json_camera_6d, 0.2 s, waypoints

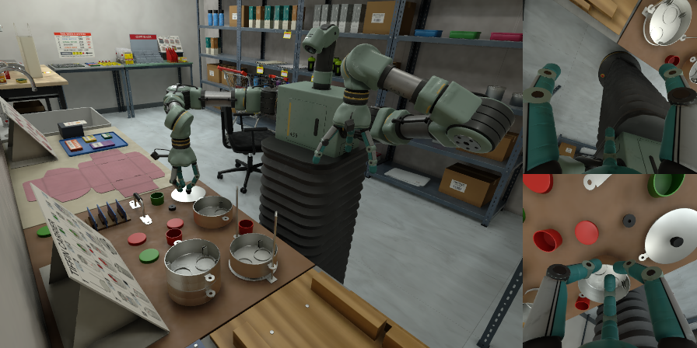R -272 42 1091, -4 90 43, 44 -37 82, 17, tips 0 -22 146, 12 7 145, -12 7 145. L 226 -43 829, -4 90 44, -98 5 -18, 142, tips 0 82 147, 71 -41 147, -71 -41 147. Base. Camera 1499, 4 -90 -43
{"right": {"position": [-0.272, 0.042, 1.091], "rotation": [-0.899, -0.217, 0.380, 0.436, -0.370, 0.820], "gripper": 0.017, "thumb": [0.000, -0.022, 0.146], "index": [0.012, 0.007, 0.145], "middle": [-0.012, 0.007, 0.145]}, "left": {"position": [0.226, -0.043, 0.829], "rotation": [0.183, 0.435, -0.881, -0.982, 0.048, -0.180], "gripper": 0.142, "thumb": [0.000, 0.082, 0.147], "index": [0.071, -0.041, 0.147], "middle": [-0.071, -0.041, 0.147]}, "base": [0.000, 0.000, 0.000]}

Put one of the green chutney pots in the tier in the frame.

{"right": {"position": [-0.322, 0.038, 1.140], "rotation": [-0.834, -0.267, 0.483, 0.550, -0.343, 0.762], "gripper": 0.012, "thumb": [0.000, -0.018, 0.145], "index": [0.013, 0.007, 0.145], "middle": [-0.013, 0.007, 0.144]}, "left": {"position": [0.226, -0.043, 0.829], "rotation": [0.183, 0.435, -0.882, -0.982, 0.048, -0.180], "gripper": 0.142, "thumb": [0.000, 0.082, 0.147], "index": [0.071, -0.041, 0.147], "middle": [-0.071, -0.041, 0.147]}, "base": [0.000, 0.000, 0.000]}
